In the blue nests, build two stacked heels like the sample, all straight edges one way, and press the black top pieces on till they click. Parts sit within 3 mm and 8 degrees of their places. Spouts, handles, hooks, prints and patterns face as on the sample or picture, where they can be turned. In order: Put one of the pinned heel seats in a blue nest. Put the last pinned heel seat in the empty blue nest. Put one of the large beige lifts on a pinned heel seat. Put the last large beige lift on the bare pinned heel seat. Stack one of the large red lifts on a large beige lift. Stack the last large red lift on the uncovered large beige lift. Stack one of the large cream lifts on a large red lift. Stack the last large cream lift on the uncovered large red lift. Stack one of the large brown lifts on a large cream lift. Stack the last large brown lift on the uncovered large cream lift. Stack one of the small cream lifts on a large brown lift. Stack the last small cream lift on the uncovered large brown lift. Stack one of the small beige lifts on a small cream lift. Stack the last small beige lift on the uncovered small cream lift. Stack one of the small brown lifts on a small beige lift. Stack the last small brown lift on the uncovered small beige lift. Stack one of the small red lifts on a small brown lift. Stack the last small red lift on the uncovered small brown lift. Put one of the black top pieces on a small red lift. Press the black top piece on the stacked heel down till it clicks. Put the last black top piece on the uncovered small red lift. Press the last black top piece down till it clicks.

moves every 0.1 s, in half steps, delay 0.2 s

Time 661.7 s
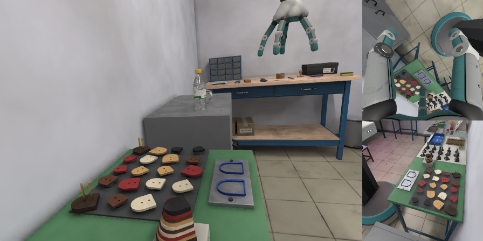C514 R591494436500600500480500402158t500410647i585472647m553573647r447573647l415472647e630381357

hold
B504500500
B515500500
R498500500 B528500500
B538500500
B541500500
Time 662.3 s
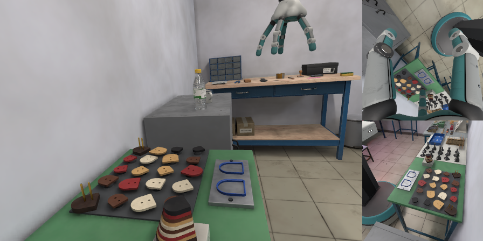C514 R586494437500600500479500402158t500410647i585472647m553573647r447573647l415472647e624381358

B537500500
B526500500
B512500500
hold
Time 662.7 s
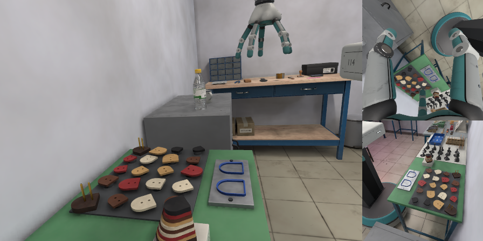C514 R568495441501600500480500402158t500410647i585472647m553573647r447573647l415472647e609381362

hold
hold
hold
hold
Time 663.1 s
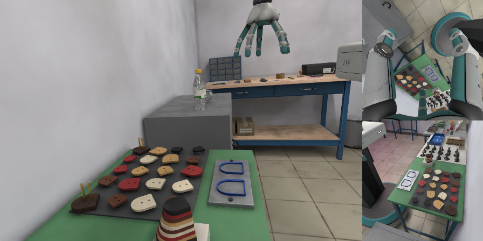C514 R570494440500600500479500402158t500410647i585472647m553573647r447573647l415472647e609381362

hold
hold
hold
R492500498500504500500t500503500i497501500m498498500r502498500l503501500
R478500499500512500500t500506500i494502500m496495500r504495500l506502500
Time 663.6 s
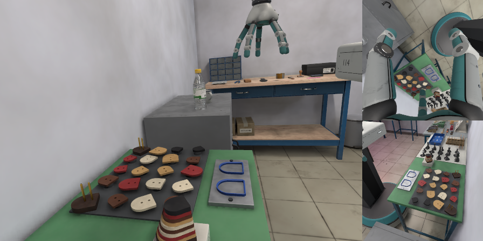C514 R569494441500600500480500402158t500410647i585472647m553573647r447573647l415472647e609381362

R456498497500522500500t500509500i491503500m495493500r505493500l509503500
R438498495500530500500t500510500i491503500m494492500r506492500l509503500
R422500492500538500500t500509500i490503500m494491500r506491500l510503500
R410502492500544500500t500507500i490503500m494491500r506491500l510503500
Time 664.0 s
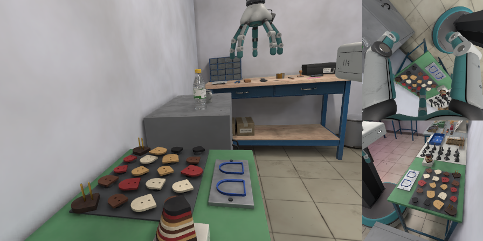C514 R559494440501600500462500408141t500422647i574476647m546564647r454563647l426476647e606382364

R404504492500548502500t500505500i490503500m494491500r506491500l510503500
R402508492500548502500t500505500i490504500m494491500r506491500l510504500
R400522490500550502500t500506500i490504500m494491500r506491500l510504500
R400538490500550502500t500507500i490504500m493491500r507491500l510504500
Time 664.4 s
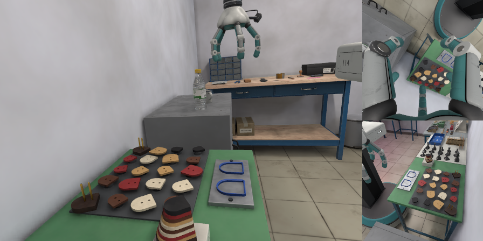C514 R540495439501600500436500423121t500429647i564479647m539554647r461554647l436479647e598384370

R400550492500550502500t500508500i489503500m493491500r507491500l511503500
R400552492500550502500t500509500i489503500m493491500r507491500l511503500
R400554490500550502500t500509500i489503500m493491500r507491500l511503500
R402554490500550502500t500509500i489504500m493491500r507491500l511504500
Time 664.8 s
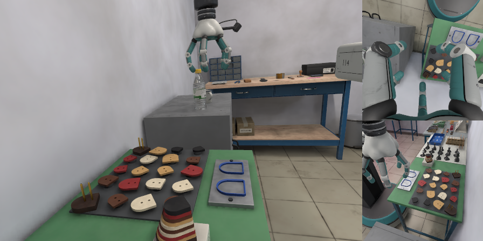C514 R515507437501600500410501456093t500440647i549484647m530542647r470542647l451484647e583390379

R402554492500550502500t500509500i489504500m494491500r506491500l511504500
R402554492500550502500t500509500i495502500m497495500r503495500l505502500
R402554490500550502500t500510500i496501500m498496500r502497500l504501500
R402554490500550502500t500511500
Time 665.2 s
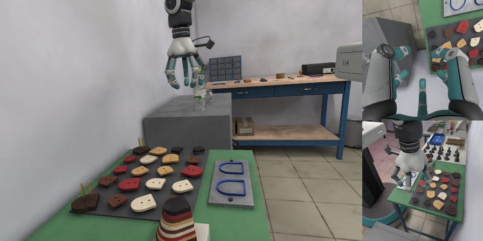C514 R494519435501600500400501492071t500451647i539487647m524533647r476533647l461487647e567401385

R400554492500550502500t500506500
R400554492500550502500t500502499i498501499m498499499r502498499l502501499
R404554492502550502500t500502500i499500500m499500500r501499500l501500500
R408554492502548502500t500502500
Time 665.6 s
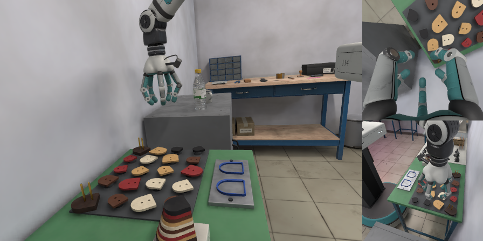C514 R472531433501600500404501529063t500459647i537488647m523531647r477531647l463488647e551418388

R414554494500544502500
R424554496500538502500
R452554497500526502500
R478552499500512502500
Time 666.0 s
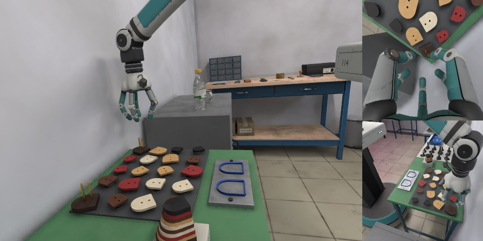C514 R456542432501600500416501554062t500461647i537488647m523532647r477531647l463488647e539440389

R492550500500504502500m501501500
R494552500m502504500
R494552500m503506500
R496542502m503507500
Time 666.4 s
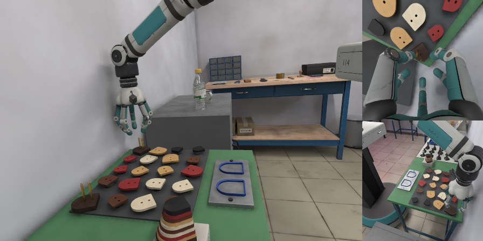C514 R453553432499600500419500559058t500461647i537488647m521527646r477531647l463488647e537450390

R496528502m503509501
R496518502m504511501
R496510502500502496500m504512501
Rm505513501
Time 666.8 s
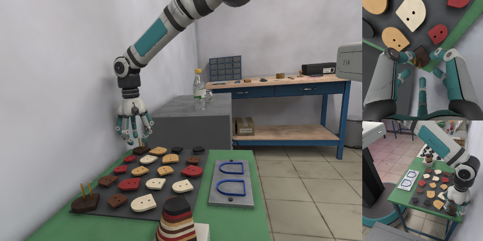C514 R453560432498600500419499559058t500461647i537488647m521526646r477531647l463488647e536454391

R496500502m505514501
hold
Rm505514500
Rm505514500
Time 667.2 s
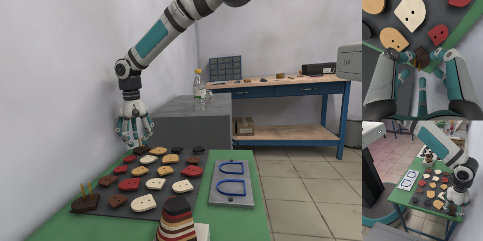C514 R453561432497600500419498559060t500461647i537488647m522528646r477531647l463488647e536453391

Rm505515500
hold
R494498502m505515500
R500502504
R508510504m505514500
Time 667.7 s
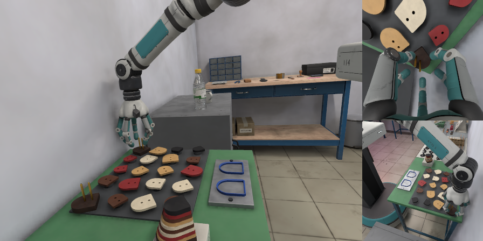C514 R453561431497600500419497559061t500461647i537488647m523530646r477531647l463488647e536453391

R506516504
R502520502m502509500
R500522502500502494500m501506500
R500524502m501504500
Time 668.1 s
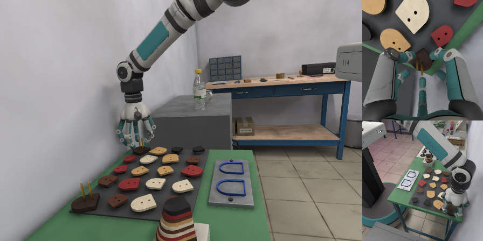C514 R454565432498600500419498559066t500461647i537488647m525538647r477531647l463488647e536454391

R500522502m500503500
R500518502t500502500i498501500m502502500r502498500l502501500
R500510502t500506500i494502500m499496500r503495500l506502500
Rm497493500r503495500
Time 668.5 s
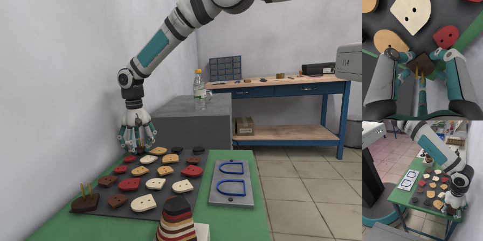C514 R454570432498600500420498560065t500461647i536488647m525538647r478531647l464488647e535458391

Rt500505500i495502500m495491500r503496500l505502500
Rt500503498i495501498m499498499r503496498l504501498
Rt500507497i489503496m497495498r507490496l510503496
Rt500512495i483505493m493491495r510485493l516505493
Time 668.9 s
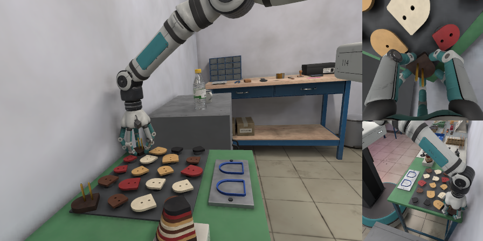C514 R454570432500600500420499560056t500465647i534489647m522530647r479529648l467489647e535460391

Rt500513495i481505492m492489495r511484492l517505493
hold
Rm493491496
hold
Rl517504493
R504494500
hold
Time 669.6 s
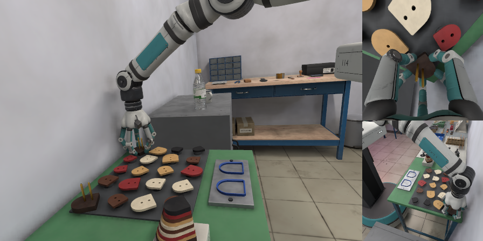C514 R454570432500600500420500560053t500466646i533490647m521529645r480528647l468490646e535460391

hold
hold
R502476500
R502452500
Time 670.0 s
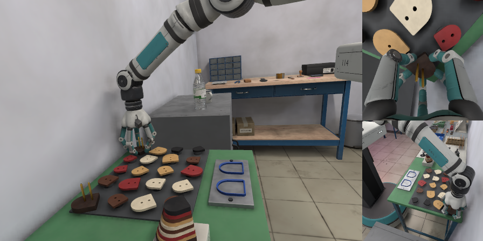C514 R455570432500600500420500560053t500466646i533490647m521529645r480528647l468490646e535459391

R506430496
R518428490500498500500
R539450475500494500500r510484492l517503493
R565480460500490500500
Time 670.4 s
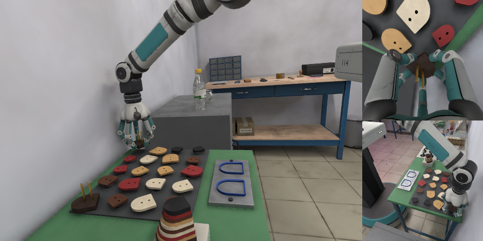C514 R455559431500600500420500559053t500466646i533490647m521529645r480528647l468490646e537447390

R583496448498488498500
R595496442498486498500
R603498438500484500500
R610498431500482500500
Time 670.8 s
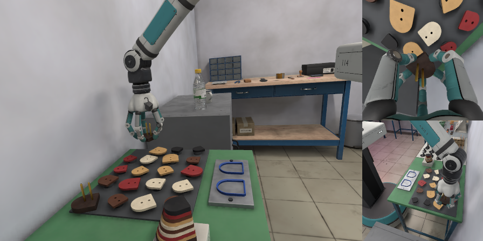C514 R469555423500600500415500553053t500466646i533490647m521529645r480528646l468490646e543428386

R616500429500482498500
R618500427500482498500
R618500427498482498500i481503493r510484493
R618498427498482498500
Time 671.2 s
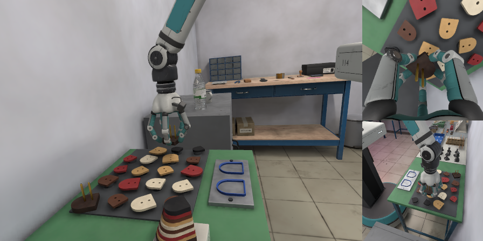C514 R492555408499600501409499542053t500466646i533490647m521529645r480528646l468490646e552411379

R616502429500482498500
R612514433500482498500
R597524442498484498500
R565524460498490498500
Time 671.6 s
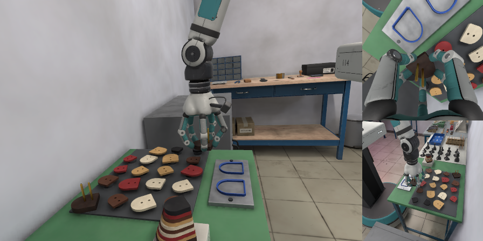C514 R520557390500600501404499527053t500466646i533490647m521529645r480528647l468490646e560402373

R534518481
R514510494
R504504498500500500500i481503492m493492496l517502493
hold
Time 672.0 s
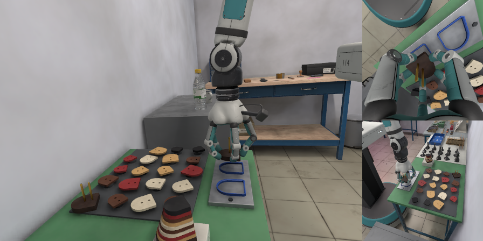C514 R529561385500600500403500523053t500466646i533490647m521529645r480528647l468490646e560402372

R502498502
R502498502
hold
hold
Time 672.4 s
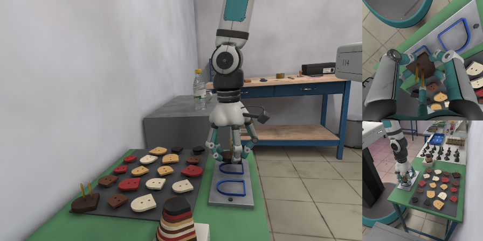C514 R529561385500600500403500523053t500466646i533490647m521529645r480528647l468490646e560402373

hold
hold
R500500500
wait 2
R502498502
hold
R502500500m494493497
R502512500
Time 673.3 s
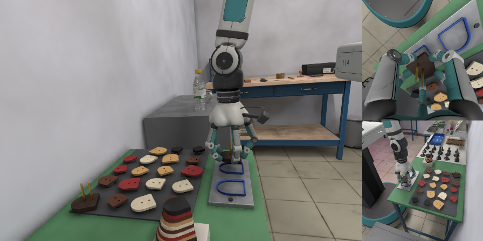C514 R529561385500600500403500523053t500466646i533490647m521529645r480528647l468490646e560402373

R504528500
R504530502
R502520502
R500508500
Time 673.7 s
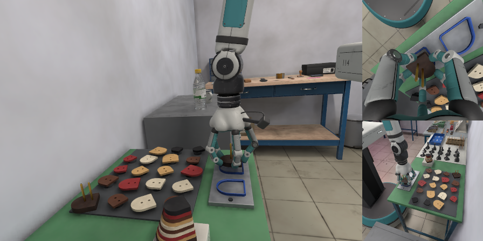C514 R529567385500600500403500523053t500466646i533490647m521529645r480528647l468490646e556406374

R502504500t500510497i483502494m495494498r509487494l515502495
R502502500t500504499i493501498m498497499r504494498l506501498
Rt500500499i500500501m500501500r500500501l499500500
Rt500500499i501500500r500501500
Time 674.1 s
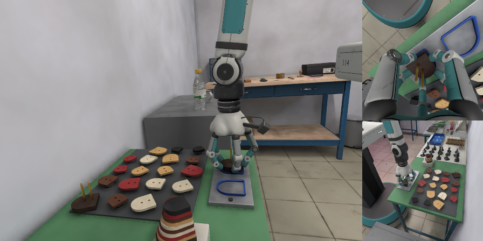C514 R529568385500600500403500523053t500466647i533490647m521529645r480528647l468489647e555407374

Rt500500499m501501500r500500499
Rt500499500i502500500r500500499l500500499
Rt500498500i503499500m502502500r499501499l499499499
Rt500496500i505498500m502503500r498503500l497498500
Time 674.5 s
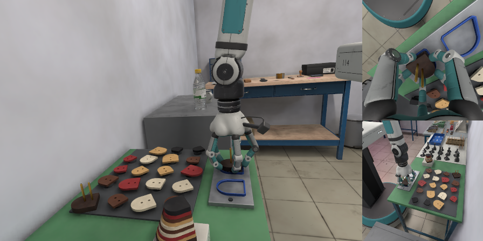C514 R529568385500600500403500523057t500464646i534489646m522530645r478530647l466489646e555407375

Ri506498500m501502500r498503500l497498500
Rl497499500
Ri501499500m500500501
hold
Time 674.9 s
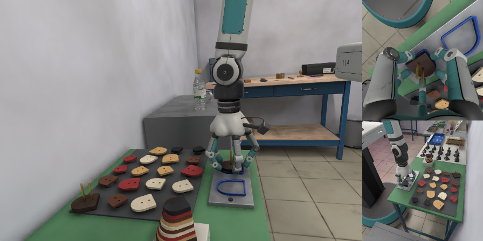C514 R529568385500600500403500523064t500460646i539487646m523532646r476533647l462488646e555407374

Rt500499500
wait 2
R502478502m501500500
R502456502
R502426500
R500408498m500501500r499501500l499500500
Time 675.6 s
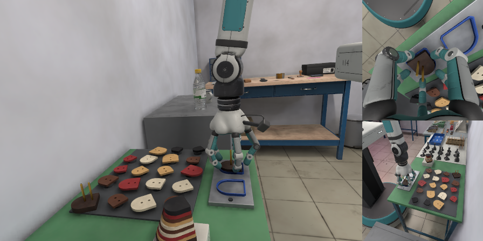C514 R529563385500600500403500523065t500459646i539487646m524532646r476533647l462488646e558404373

R492418496500498500500
R478444493500496500500m500501500
R444472483500492500500
R411490472498490500500
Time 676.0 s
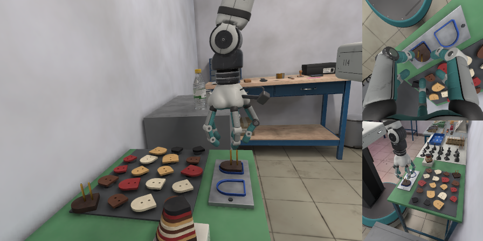C514 R525546383500600501402500521066t500459646i539487646m524533646r475533647l461487646e570394368

R389500465498486500500
R379500463500484500500
R377498461500484500500
R379498459500486500500
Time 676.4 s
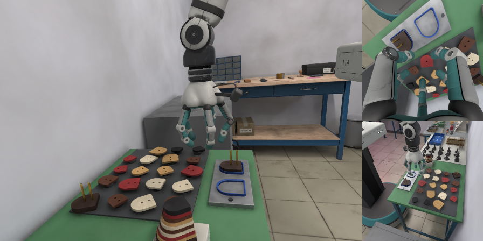C514 R501546376501600500401501510066t500459646i539487646m524533646r475533647l461487646e560399364

R379498461500486502500
R379498461498484502500
R379498461498484502500
R377500461500484502500
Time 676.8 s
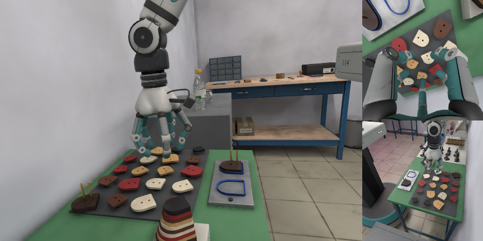C514 R474546367501600500400501499066t500459646i539487646m524533646r475533647l461487646e548410360

R377498461500484502500
R379498463500486502500
R393500466500486502500
R413506472498488502500
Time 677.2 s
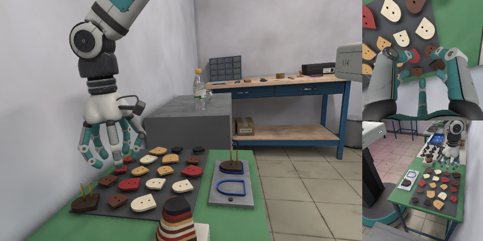C514 R448547359501600501401501488066t500459646i539487646m524533646r475533647l461488646e536427355

R446524485
R476546495500498504500
R496560500
R500560500
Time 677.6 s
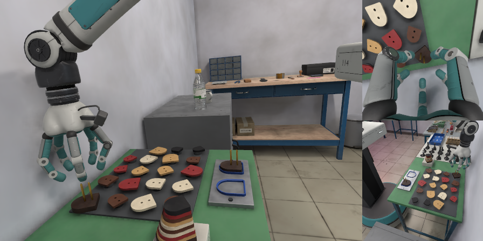C514 R438554356501600500401501484066t500459646i539487646m524533646r475533647l461488646e529443354

R502544502
R502526502
R502508502
hold
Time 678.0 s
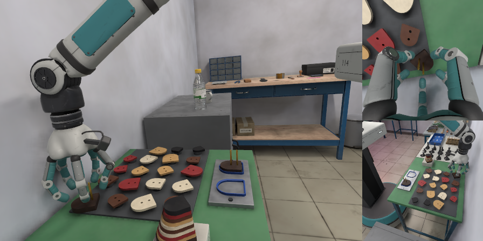C514 R438562356500600500401500484066t500459646i539487646m524533646r475533647l461488646e527450354

hold
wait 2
R500514502500494500500
R498530502500490500500
R498534502
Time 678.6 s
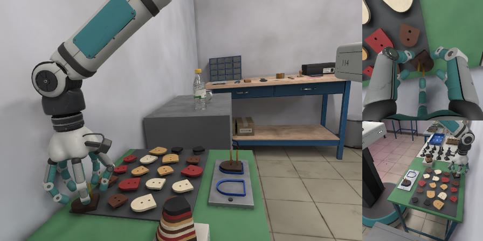C514 R438564356500600500402500482066t500459646i539487646m524533646r475533647l461488646e527451354

R500526500t500501500i499501500m499499500r501499500l501500500
R502514500t500504500i496502500m497496500r503496500l504501500
R502504500t500507500
Rt500504500i496501500m497496500r503496500l504501500
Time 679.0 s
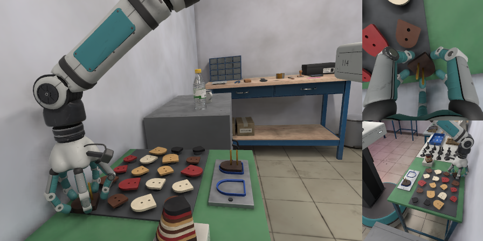C514 R437570356500600500402500480063t500461646i538488646m523532646r476532647l462488646e526457354

Rt500504500i496501500m497496500r503496500l504501500
Rt500499500i496501500m499499500r503496500l504501500
Ri499500500r501499500l500500501
Rt500505499i494502498m496494498r505494497l506502498
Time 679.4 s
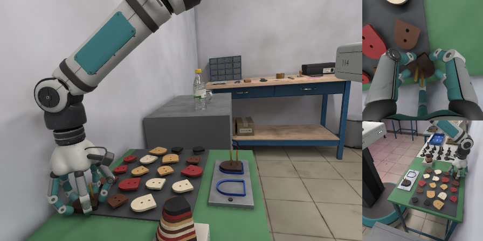C514 R437570356500600500402500480056t500464646i534489647m521529647r479529647l466489647e526457354

Rt500510497i488504495m492489495r509489494l512504495
R502494502t500513495i483506493m489485493r511485492l517506493
R502476502r510486493
R504456502m490487494l515505494
R508434502t500511496i485504494l515504494
